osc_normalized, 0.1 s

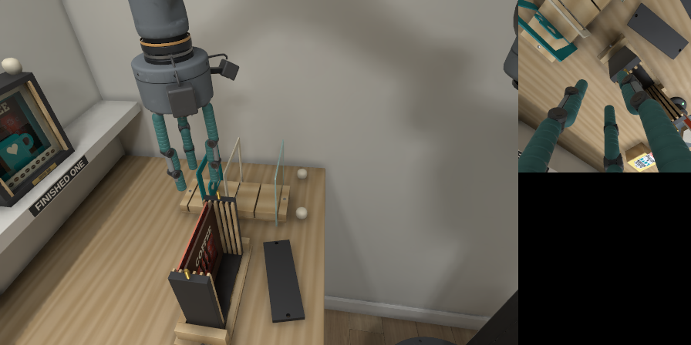R 615 -218 221, 1 1 -100, -97 23 -1, 50. Base. Camera 510 190 547, -1 -77 -64, -100 6 -5

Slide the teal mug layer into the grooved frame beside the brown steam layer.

[0.007, -0.144, -0.005, -0.013, -0.011, 0.003, 0.05, 0.000, 0.000, 0.000]
